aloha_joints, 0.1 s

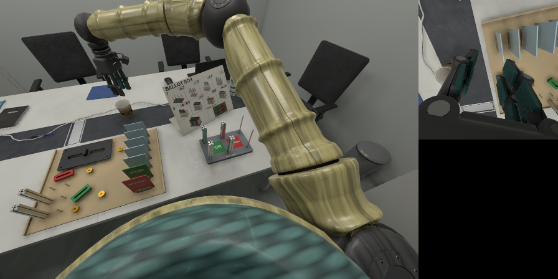R joints 113 -1 67 64 -59 -81 -7, 830 213 316, 0 0 -100, -91 42 0, 42. Torso joints 617. Base. Head -15 51. Camera 124 -21 710, 61 -16 -78, -26 -97 0
[1.977, -0.025, 1.166, 1.125, -1.022, -1.407, -0.118, 0.38, 0.617, 0.000, 0.000, 0.000, -0.260, 0.890]

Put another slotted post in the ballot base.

[1.978, -0.028, 1.166, 1.123, -1.021, -1.408, -0.116, 0.38, 0.617, -0.006, 0.000, 0.056, -0.259, 0.890]
